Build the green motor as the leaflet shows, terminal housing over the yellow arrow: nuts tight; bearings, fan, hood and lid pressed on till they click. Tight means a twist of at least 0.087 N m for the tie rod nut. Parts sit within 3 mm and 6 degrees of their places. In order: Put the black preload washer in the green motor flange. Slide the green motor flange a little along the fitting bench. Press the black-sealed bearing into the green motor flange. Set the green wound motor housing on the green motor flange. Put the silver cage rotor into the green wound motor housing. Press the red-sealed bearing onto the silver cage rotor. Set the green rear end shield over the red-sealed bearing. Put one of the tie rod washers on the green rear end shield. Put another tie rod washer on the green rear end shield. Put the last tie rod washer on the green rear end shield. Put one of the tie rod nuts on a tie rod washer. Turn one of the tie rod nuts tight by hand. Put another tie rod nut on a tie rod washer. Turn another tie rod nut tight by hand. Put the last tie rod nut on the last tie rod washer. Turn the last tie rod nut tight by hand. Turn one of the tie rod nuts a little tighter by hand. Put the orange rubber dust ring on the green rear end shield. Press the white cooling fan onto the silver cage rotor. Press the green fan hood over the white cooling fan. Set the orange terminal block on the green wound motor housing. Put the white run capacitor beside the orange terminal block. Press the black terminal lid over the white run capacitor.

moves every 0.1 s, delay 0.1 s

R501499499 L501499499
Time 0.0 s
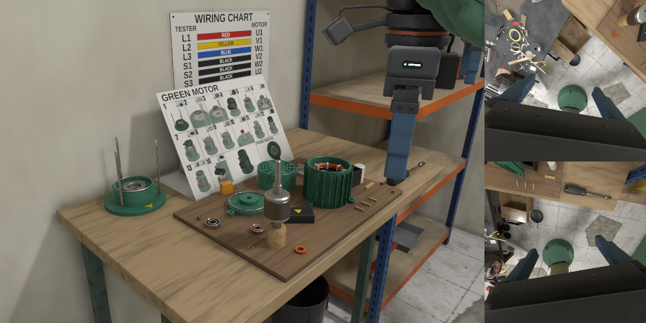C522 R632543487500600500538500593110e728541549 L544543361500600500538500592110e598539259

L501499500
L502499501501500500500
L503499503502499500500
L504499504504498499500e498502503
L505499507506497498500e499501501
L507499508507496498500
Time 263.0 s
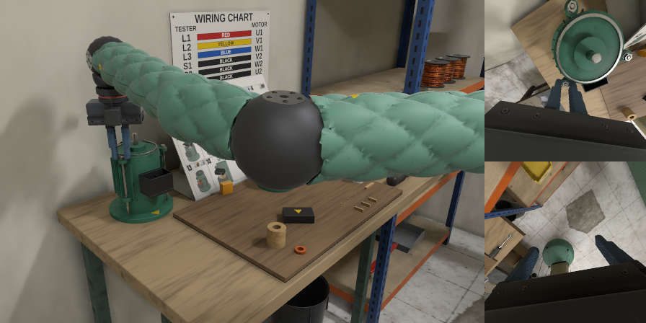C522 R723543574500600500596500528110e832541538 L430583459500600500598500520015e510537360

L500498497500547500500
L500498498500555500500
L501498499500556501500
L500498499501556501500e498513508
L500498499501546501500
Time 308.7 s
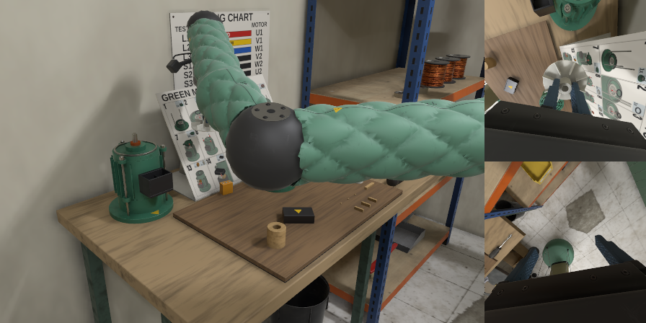C522 R723543574500600500596500528110e832542538 L474570493501600500470500595022e508544374

L452480477
L452483477e499499510
L451487477e498498513
L453496477
L456505479
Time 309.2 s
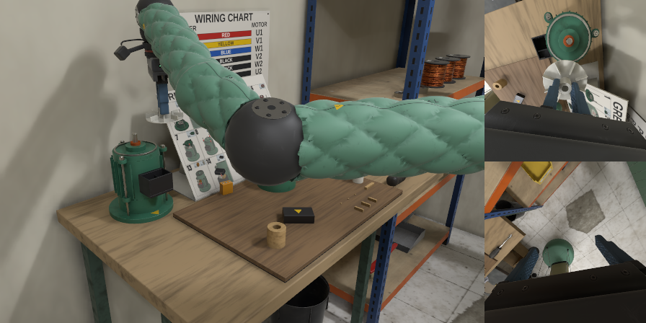C522 R723543574500600500596500528110e832541538 L448562481501600500470500595022e507542374

L468513484
L481515491
L494510496
L500502499
hold
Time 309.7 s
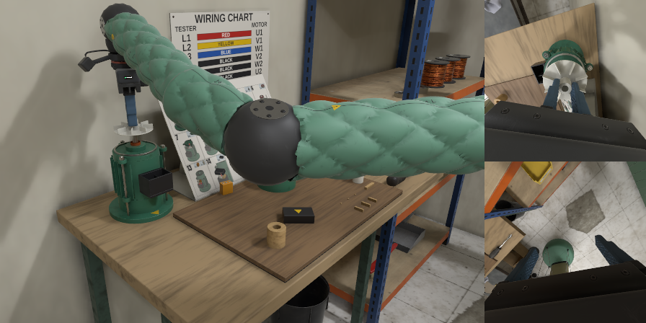C522 R723543574500600500596500528110e832542538 L434568475500600500470500595022e507543376

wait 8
L502497499
hold
hold
L502498499
hold
L501500499
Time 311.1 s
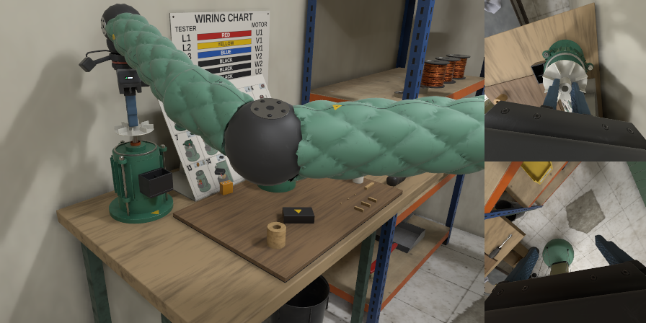C522 R723543574500600500596500528110e832542538 L434568475500600500470500595022e507543375

L501503499501500499500
L501505499
L501506499501500499500
L501505499
L501502499
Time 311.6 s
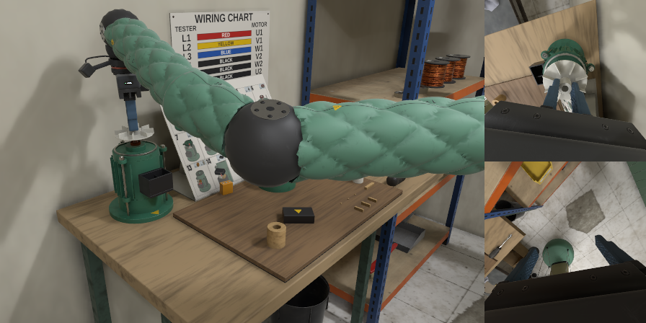C522 R723543574500600500596500528110e832542538 L434571475501600501470499595022e507543375

hold
hold
L502502499
L501506499
L501509499
L501509499
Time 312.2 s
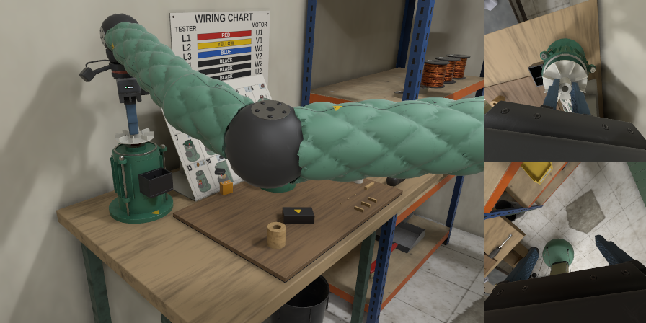C522 R723543574500600500596500528110e832542538 L434573475501600501470499595022e508544374

hold
hold
hold
hold
L501500500
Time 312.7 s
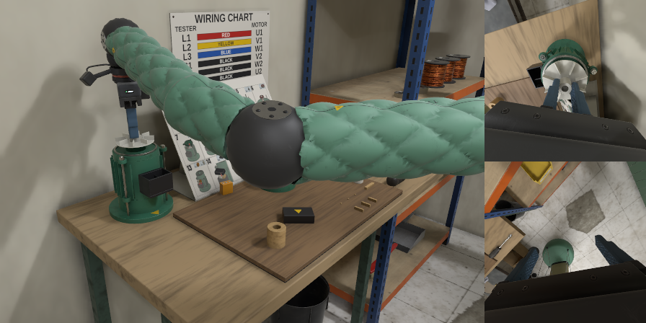C522 R723543574500600500596500528110e832542538 L434575474501600501470499595022e508544374

L502497500
hold
L502497499
hold
hold
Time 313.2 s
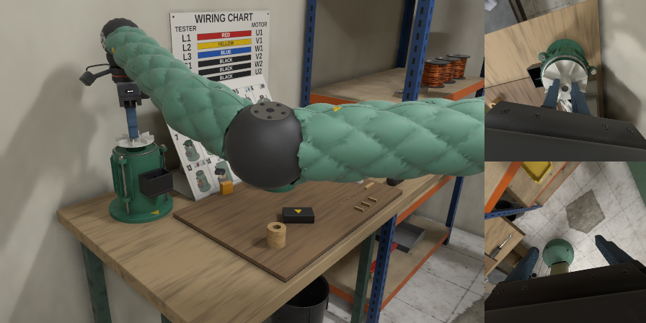C522 R723543574500600500596500528110e832542538 L434575475501600501470500595022e508544374

hold
hold
hold
L502496499
hold
hold
hold
L502497499
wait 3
L502497499500500500515
L502497499500500500511
hold
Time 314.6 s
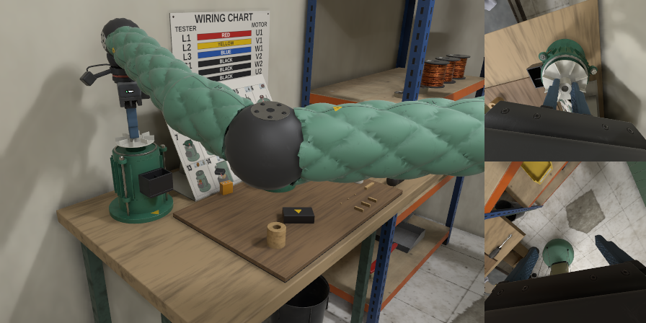C522 R723543574500600500596500528110e832542538 L434575475501600501470499595022e508544373

hold
hold
hold
hold
L501488499
L504477500500500500507
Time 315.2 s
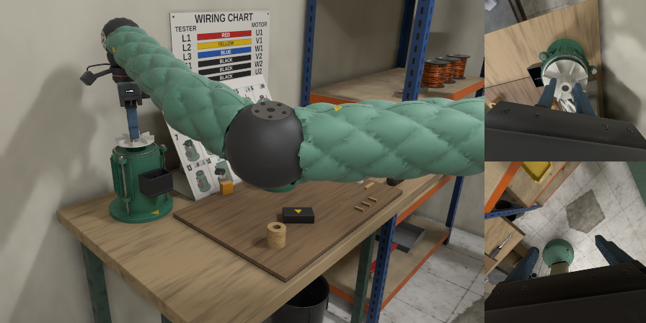C522 R723543574500600500596500528110e832542538 L434574475501600501470499595033e508544374

L518474506500499500500
L535479511500498500516
L547491515500498500500
L553502516500497500509
L553513517500497500500
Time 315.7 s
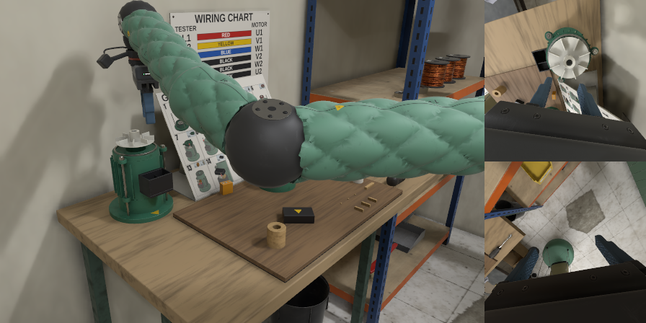C522 R723543574500600500596500528110e832542538 L445566479501600501468499595049e508542372

L553519518500497500508
L553522517500498499500
L552521517500498499508
L554522517500497499500
L553521517500497500509
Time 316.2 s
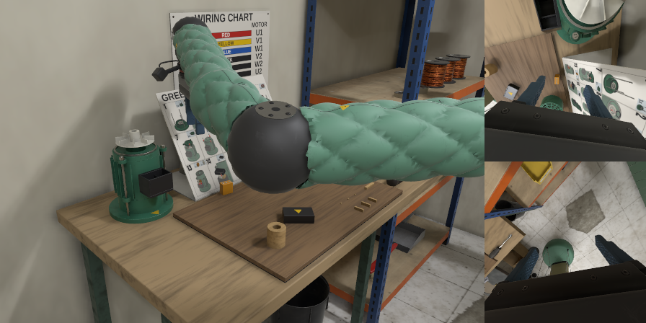C522 R723543574500600500596500528110e832542538 L472575488500600501463500593074e508542368

L553522517500497500500
L552521517500497500508
L552521517
L552520517501498499509e497508519
L553521517500497499500e498511521
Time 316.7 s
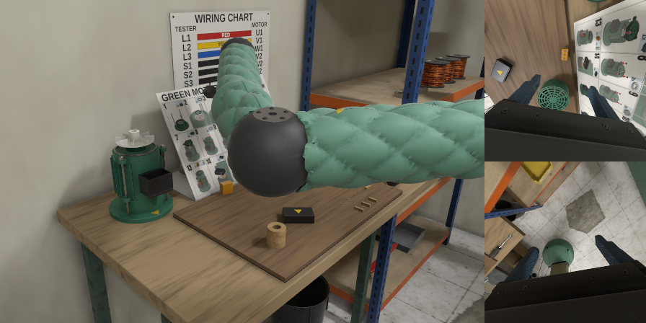C522 R723543574500600500596500528110e832542538 L498587497500600500459500591091e508545371

L552519517500497500509
L551521516500498500500
L547520515500498500500
L535520510500498500500
L521518506
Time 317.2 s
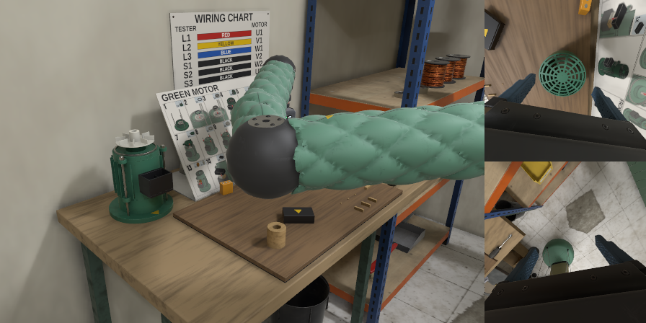C522 R723543574500600500596500528110e832541538 L523598505500600500455500589109e507551380

L508511502
hold
L501498499
hold
L501499499
L501505499
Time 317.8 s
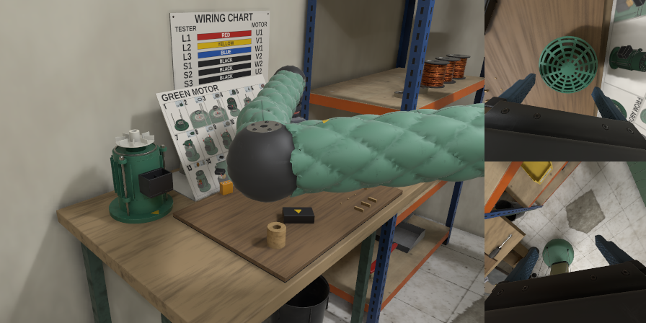C522 R723543574500600500596500528110e832541538 L529604507500600500454500589109e507553382

L502511499
L501515499
L499515498
L496514496
L495513496
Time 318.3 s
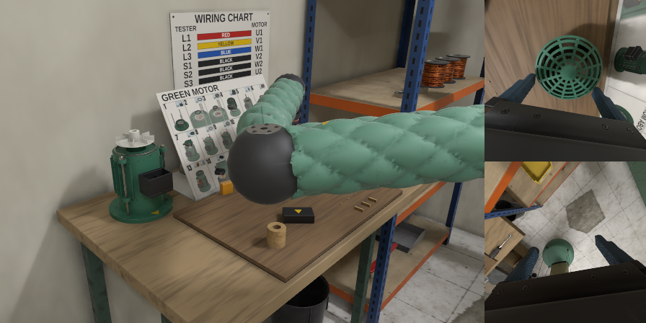C522 R723543574500600500596500528110e832541538 L528610507500600500454500589109e507554382

L494511496
L494510496
L496505497
L499501498
hold
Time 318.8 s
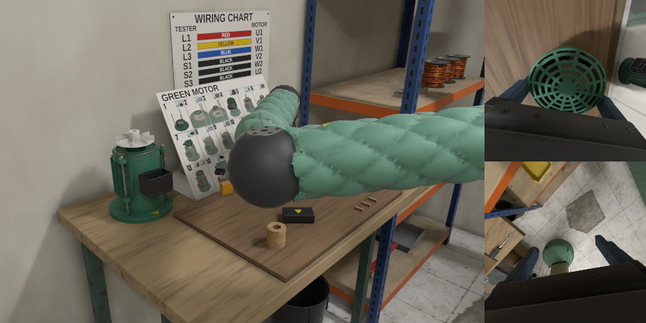C522 R723543574500600500596500528110e832541538 L525616505500600500454500589109e508554380

L501498499500500500460
L501498499500500500460
L501498499500500500460
L501498500500500500490
L501498500500500500490
L501498500500500500490
hold
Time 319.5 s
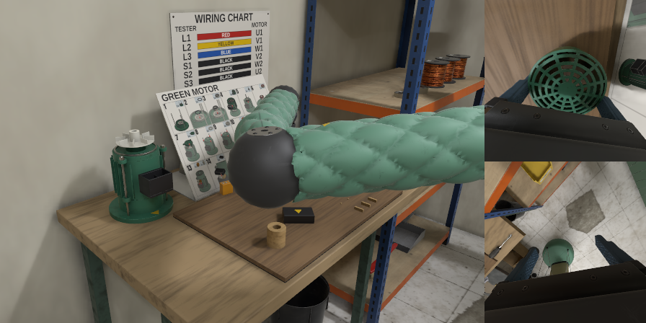C522 R723543574500600500596500528110e832541538 L525616505500600500454500589108e508554380

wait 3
L498488498
L492478496
L479469492
L467465488
L461463486
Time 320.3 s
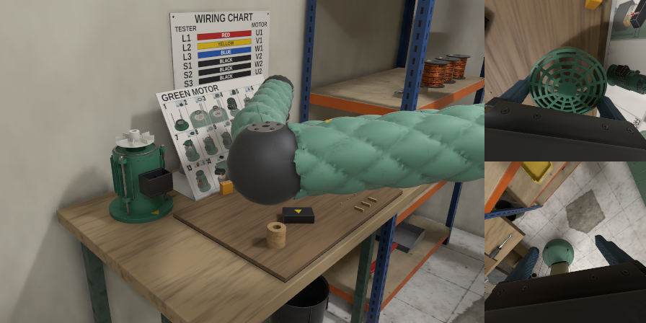C522 R723543574500600500596500528110e832541538 L519608503501600500454500589108e508552377

L458462485
L458463485
L457461485
L458462486
L458462486
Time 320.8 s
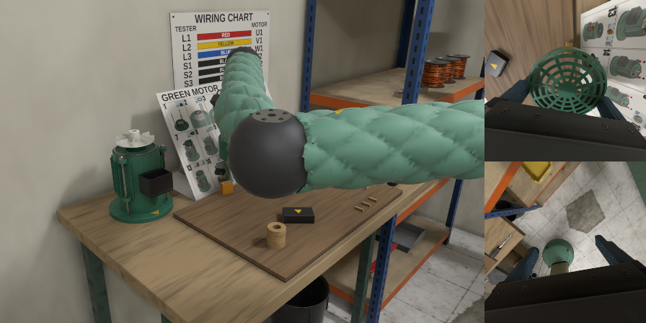C522 R723543574500600500596500528110e832541538 L497589496501600500454500589108e508546370

L457461485
L457461484
L459463485
L458462485
L457463485e497500514
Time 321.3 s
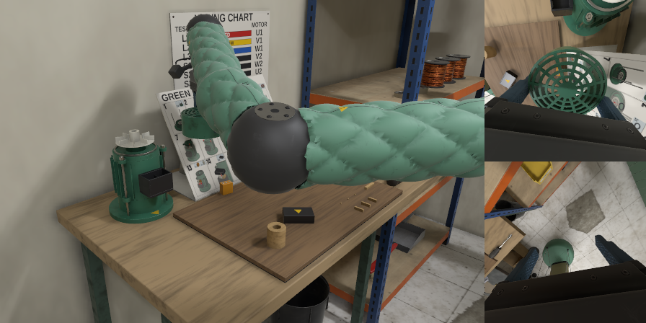C522 R723543574500600500596500528110e832542538 L475571489501600500454500589108e508543369

L455468484e497499515
L452476483
L449487483
L449498483
L453506484
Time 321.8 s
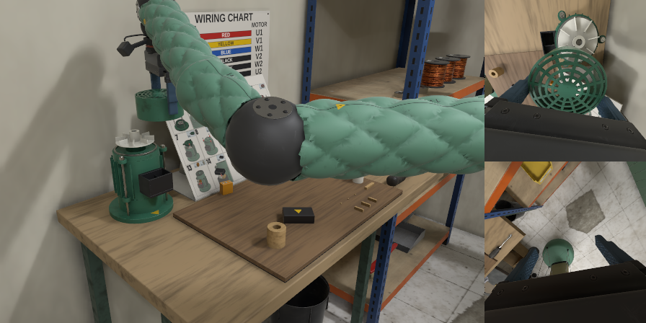C522 R723543574500600500596500528110e832541538 L449560480501600500454501589108e508542373

L466512487
L481515492
L493511497
L500503499
hold
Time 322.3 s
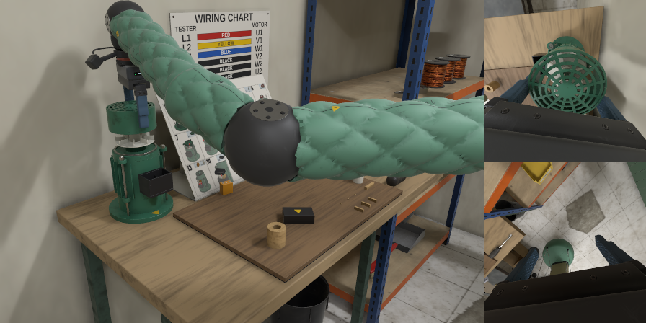C522 R723543574500600500596500528110e832542538 L436566476501600500454501589108e507543376

hold
hold
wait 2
L501505499
L501514499
L501522499
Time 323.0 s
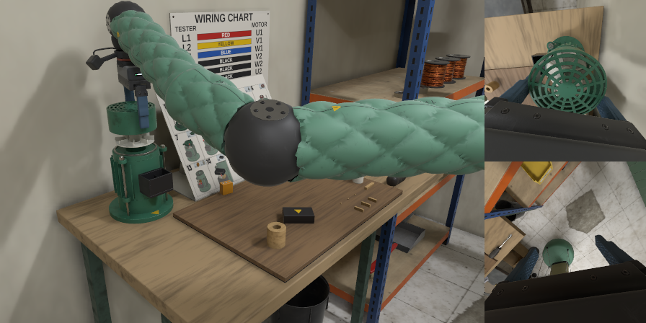C522 R723543574500600500596500528110e832541538 L436567476501600500454500589108e507543376

L502526499
L502521499
L501513499
L501507499
L501506499
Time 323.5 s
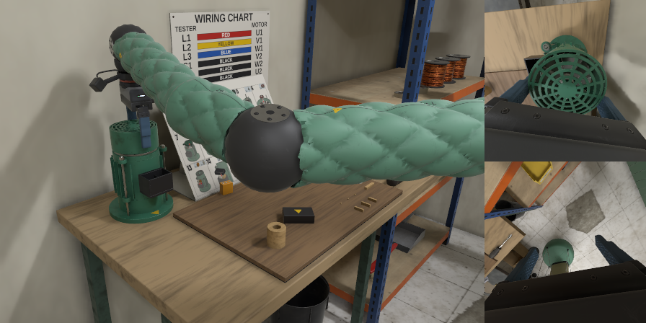C522 R723543574500600500596500528110e832541538 L437578476501600500454500589108e508544373

L501503499501500501500
hold
hold
hold
L501500500
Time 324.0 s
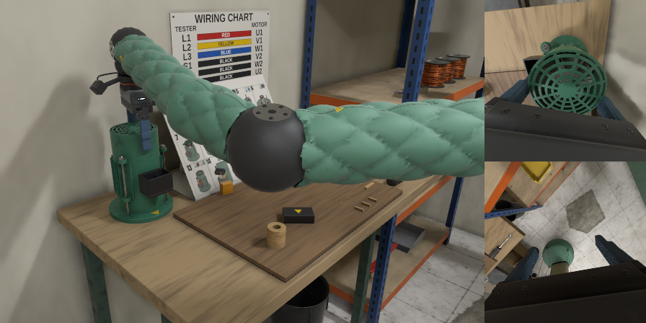C522 R723543574500600500596500528110e832542538 L437579476500600500454500589108e508545373

L501497500
L501496499
hold
hold
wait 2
L501497500500500500514
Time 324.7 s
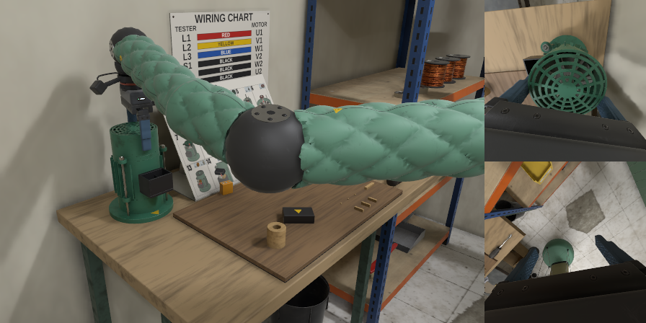C522 R723543574500600500596500528110e832542538 L437579476500600500454500589108e508544372

hold
L501496500
L504494501
L508491503
L510489504
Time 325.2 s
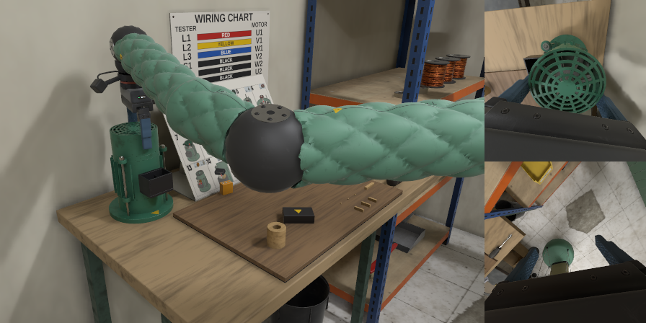C522 R723543574500600500596500528110e832542538 L437578476501600500454500589110e508544373

L510489503
L507493502
hold
hold
hold
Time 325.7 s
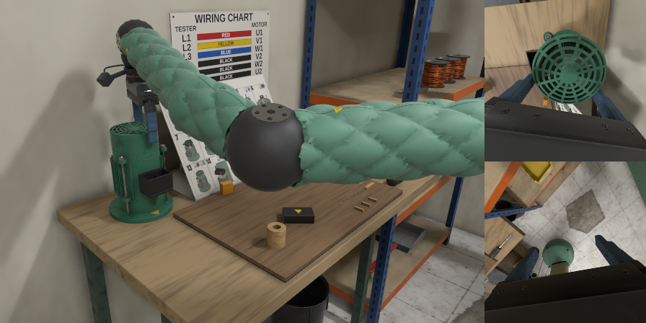C522 R723543574500600500596500528110e832542538 L440575478500600500454500589110e508544373

hold
hold
L502488499
L502478499
L505465500
L512461502500499501480
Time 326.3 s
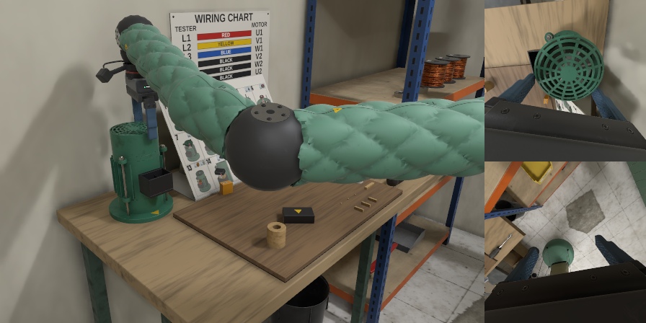C522 R723543574500600500596500528110e832541538 L440572478500600500454500589110e508544374

L528476505
L541497509500498500468
L544520509500498500500
L540531508500498500489
L537538507501498499500
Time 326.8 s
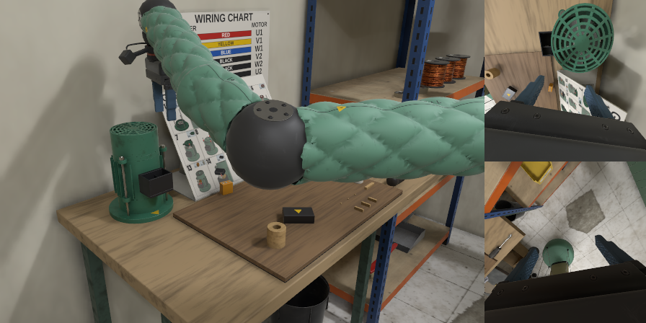C522 R723543574500600500596500528110e832541538 L454566481499600500452500588078e508543371

L536539507501498499488
L535539507
L535539507500498500489
L535539507
L535540508500498500488
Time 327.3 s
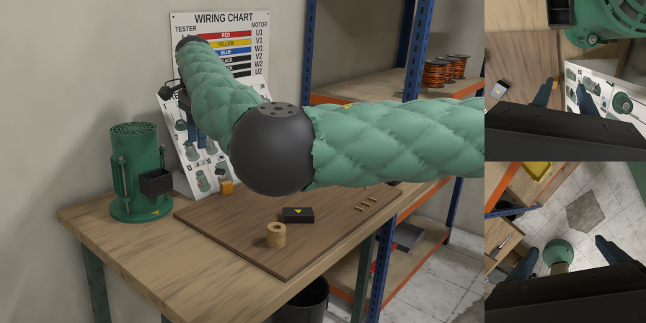C522 R723543574500600500596500528110e832541538 L472586485499600500449500586044e509542364

L534538507
L530535506501499499500
L521529504501499499500
L512522502
L505511500
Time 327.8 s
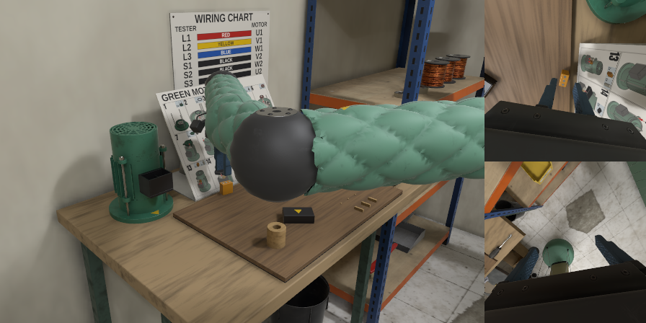C522 R723543574500600500596500528110e832541538 L487606489500600500447500585032e509543364

hold
hold
hold
L502502500
L502507500
L502509500
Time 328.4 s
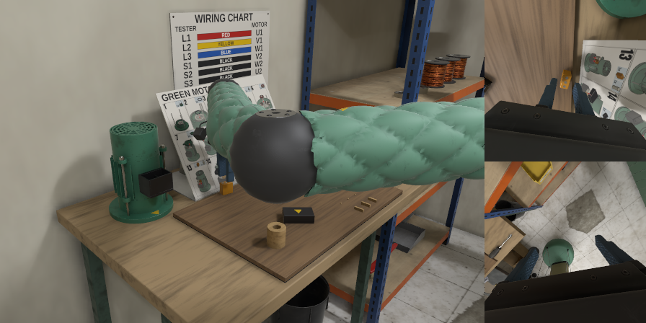C522 R723543574500600500596500528110e832541538 L488609489500600501447500584032e509544364

L501508500500501500500
L501504499
hold
hold
L501498499500500501468
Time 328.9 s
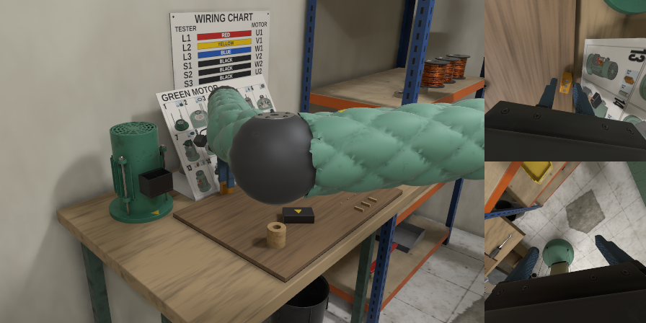C522 R723543574500600500596500528110e832541538 L488614489500600500447500585032e509544364

L501498500
hold
hold
L501498499
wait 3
L499488498500502500500
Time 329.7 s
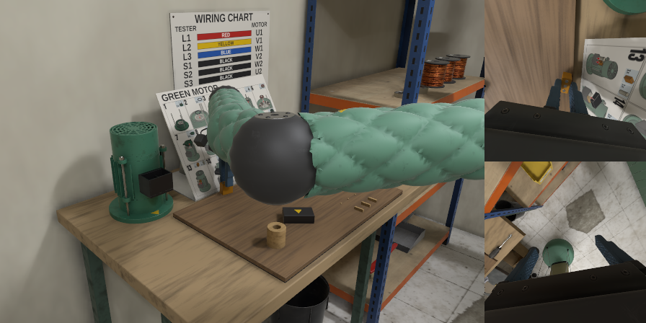C522 R723543574500600500596500528110e832541538 L488613489500600500447499585017e509545364

L495477495500506500500
L486465489500515500500
L479458483500524500500
L474453480500529500500
L472453479500530500500
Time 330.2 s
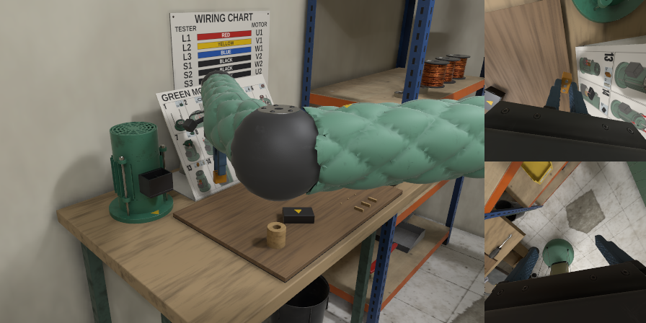C522 R723543574500600500596500528110e832541538 L483602485500600500465499594017e510541361

L471453479500531500500
L471452478500531500500
L472453479499531500500
L473453479499531500500
L471452479500532501500
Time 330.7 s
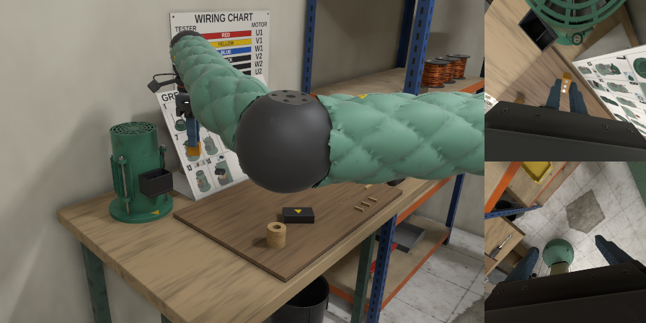C522 R723543574500600500596500528110e832542538 L468578475501600500519499598017e511536356

L472456478500531501500
L473466479500530500500
L476481481500528500500
L485509488500517501500
L495532495500507501500e499504499
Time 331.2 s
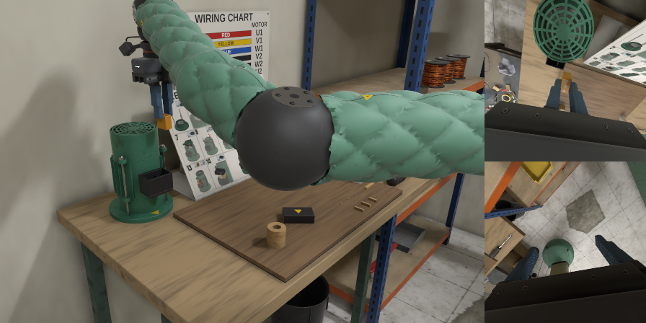C522 R723543574500600500596500528110e832542538 L453560465501600501567499574017e511535356

L501544499e499505499
L502544500e499505500
L502537499e498503502
L502529499
L501515499
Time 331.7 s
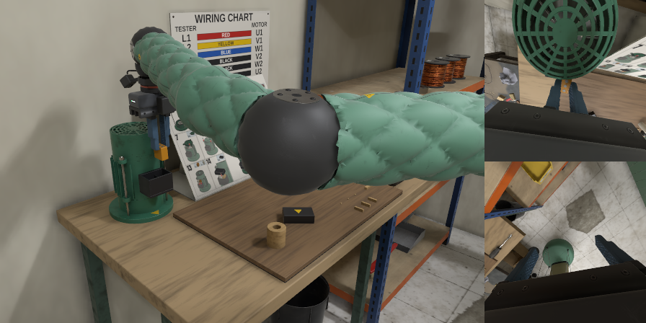C522 R723543574500600500596500528110e832542538 L451580464500600500572500570017e512535352

hold
hold
hold
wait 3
L502502499
L502505499
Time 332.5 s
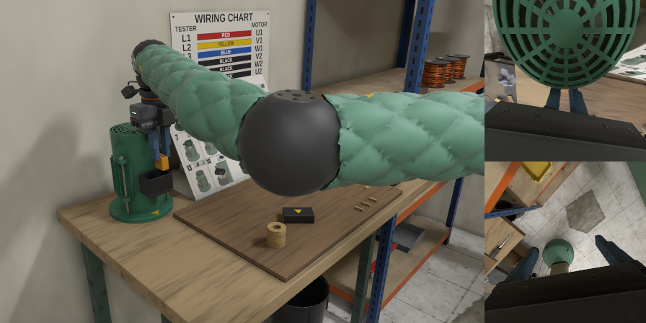C522 R723543574500600500596500528110e832542538 L451584464500600500572499570017e512535352

L501506499
L501505499
L501503499
hold
hold
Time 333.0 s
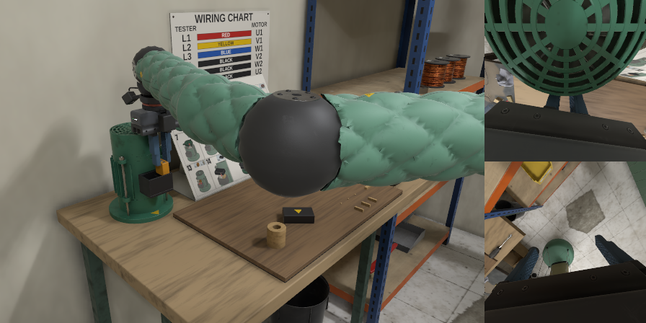C522 R723543574500600500596500528110e832542538 L451588464500600500572499570017e512535352

hold
L501502499
L501505499
L501508499
L501506500
L502503500
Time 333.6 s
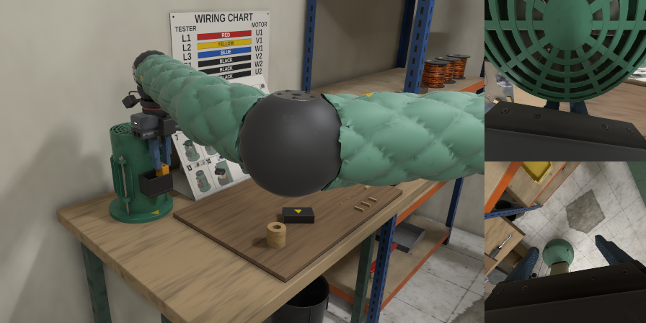C522 R723543574500600500596500528110e832542538 L451590463500600500572499570017e512535352

L502500499
hold
hold
L501498499500500500500
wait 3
L501498499500500500515
L501498499500500500510
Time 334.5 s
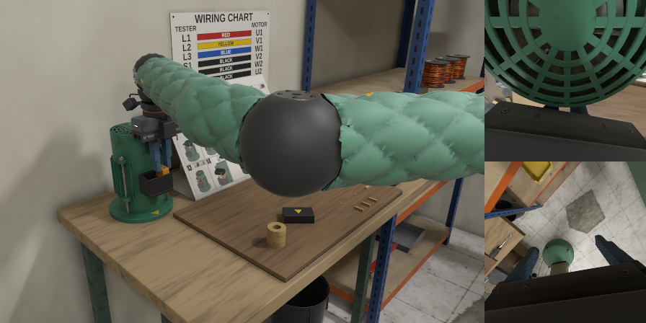C522 R723543574500600500596500528110e832542538 L451591463500600501572499570017e512535351

hold
hold
hold
hold
L502488500
L504478500
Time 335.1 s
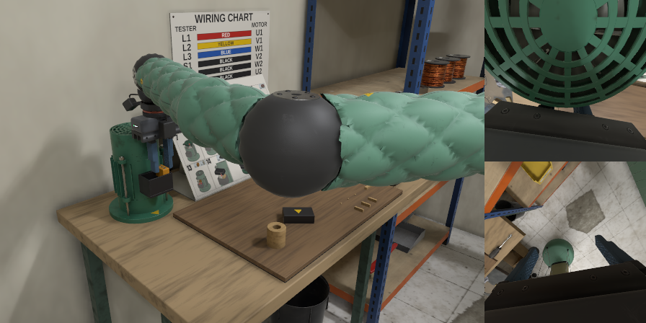C522 R723543574500600500596500528110e832542538 L451592463500600501572499570027e512535351

L514471504
L527472508
L542483514
L551498516499500500500
L554507517499499500500
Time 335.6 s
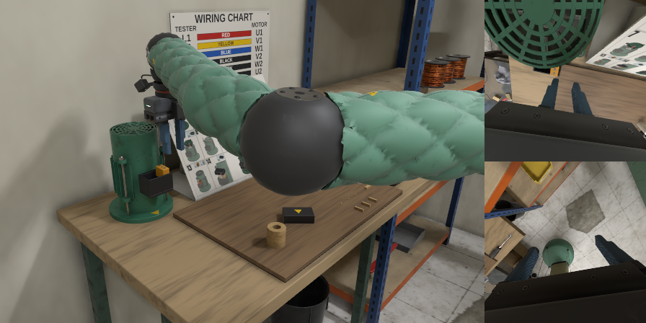C522 R723543574500600500596500528110e832542538 L461581467500600501571499570027e513534350

L555508518
L555507518
L556507518500500499506
L554507517500499500500
L556508518
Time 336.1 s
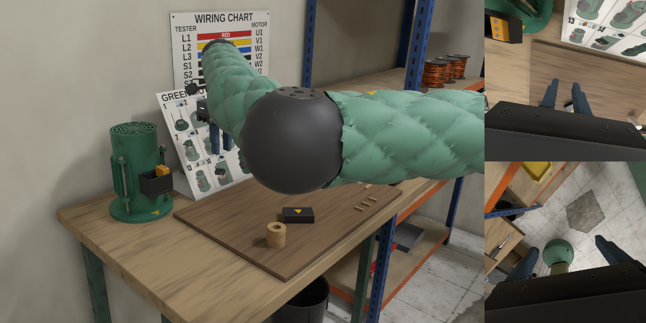C522 R723543574500600500596500528110e832542538 L488585476500600500571501571030e512534352

L556507518
L555507518501499499500
L555507517
L556508518
L556507518
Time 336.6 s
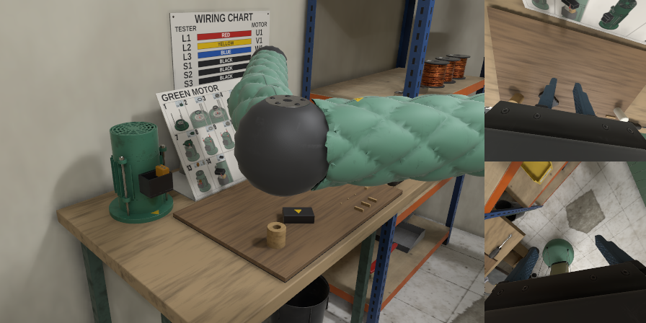C522 R723543574500600500596500528110e832542538 L516590485500600500569500572033e510539359

L555507518500499500500
L555507517e494519537
L555508517500499499510
L554506517
L554507517
